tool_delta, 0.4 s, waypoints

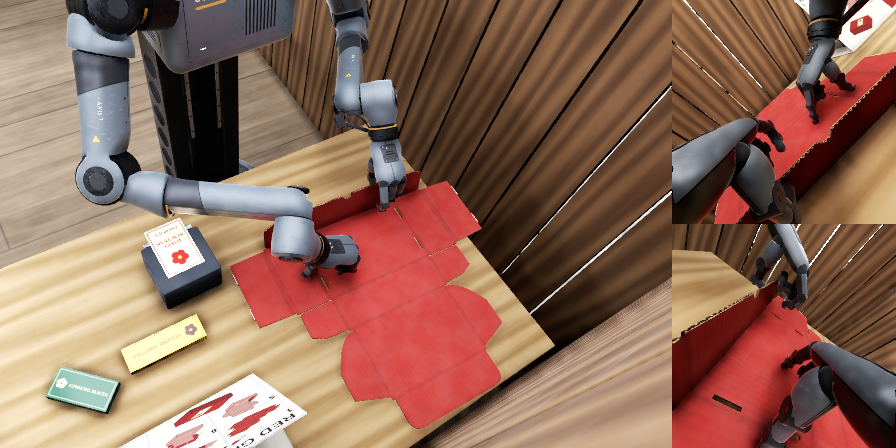R 148 1041 543, 6 100 1, 93 -6 36, 72, tips 17 -17 119, 28 99 125, 6 44 75, -13 40 67. L 241 998 699, 6 99 -16, -32 17 93, 28, tips 16 -16 107, 27 -77 109, 6 -44 75, -13 -40 67. Base. Camera 1055, 12 84 52, 99 -14 0

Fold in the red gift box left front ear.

R503492522504501499485t501500500i499490502m500500500r500500500 L503519508499500500500t500501500i500500500m500500500r500500500 B500500500
